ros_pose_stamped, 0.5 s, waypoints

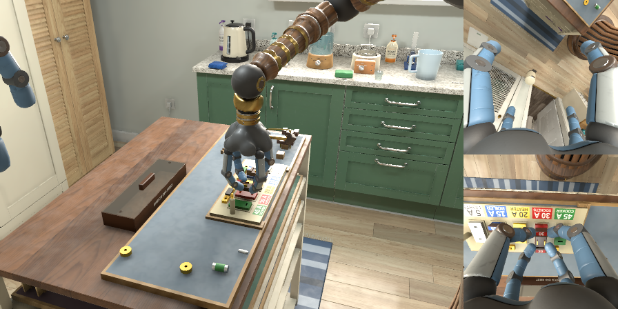R 522 -129 79, 0 0 -100, 55 84 0, 31, tips 0 -26 178, 28 2 178, 2 25 177, -28 -1 178. L 522 553 510, 0 0 -100, 0 -100 0, 195, tips 0 110 179, 110 0 179, 0 -110 179, -110 0 179. Base. Camera 92 719 664, 44 -77 -46, -87 -48 -2
right_pose: {position: {x: 0.5222, y: -0.1292, z: 0.0793}, orientation: {x: -0.286, y: -0.958, z: -0.001, w: 0.001}}
right_gripper: {position: 0.0315}
right_thumb: {thumb_x: 0.0000, thumb_y: -0.0263, thumb_z: 0.1782}
right_index: {index_x: 0.0285, index_y: 0.0020, index_z: 0.1783}
right_middle: {middle_x: 0.0018, middle_y: 0.0248, middle_z: 0.1770}
right_ring: {ring_x: -0.0280, ring_y: -0.0008, ring_z: 0.1778}
left_pose: {position: {x: 0.5221, y: 0.5531, z: 0.5103}, orientation: {x: -1.000, y: 0.000, z: 0.001, w: 0.001}}
left_gripper: {position: 0.1954}
left_thumb: {thumb_x: 0.0000, thumb_y: 0.1097, thumb_z: 0.1788}
left_index: {index_x: 0.1098, index_y: 0.0000, index_z: 0.1788}
left_middle: {middle_x: 0.0000, middle_y: -0.1098, middle_z: 0.1788}
left_ring: {ring_x: -0.1098, ring_y: 0.0000, ring_z: 0.1788}
base: {forward: 0.0000, left: 0.0000, turn_left: 0.000}

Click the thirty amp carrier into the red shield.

right_pose: {position: {x: 0.5221, y: -0.1288, z: 0.0637}, orientation: {x: -0.286, y: -0.958, z: -0.001, w: 0.001}}
right_gripper: {position: 0.0131}
right_thumb: {thumb_x: 0.0020, thumb_y: 0.0004, thumb_z: 0.1626}
right_index: {index_x: -0.0102, index_y: -0.0092, index_z: 0.1527}
right_middle: {middle_x: -0.0065, middle_y: -0.0066, middle_z: 0.1568}
right_ring: {ring_x: 0.0063, ring_y: 0.0053, ring_z: 0.1560}
left_pose: {position: {x: 0.5220, y: 0.5529, z: 0.5105}, orientation: {x: -1.000, y: 0.000, z: 0.001, w: 0.000}}
base: {forward: 0.0000, left: 0.0001, turn_left: 0.000}
